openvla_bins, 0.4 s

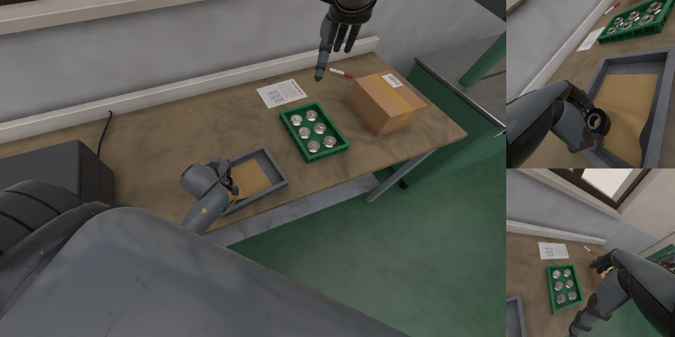R 159 -239 469, 0 51 86, 41 -78 47, 96, tips 17 -13 122, 29 106 123, 6 107 125, -18 107 121. L -100 41 746, 1 51 86, -15 85 -50, 38, tips 17 -14 124, 26 -71 125, 6 -66 125, -14 -62 121. Camera 1546, 0 -51 -86

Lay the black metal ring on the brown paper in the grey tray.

128 128 128 128 128 128 255 128 128 128 128 128 128 128 128 128 128 128 128 129 135 140 130 117 107 61 128 128 128 128 128 128 128 128 128 128 128 128
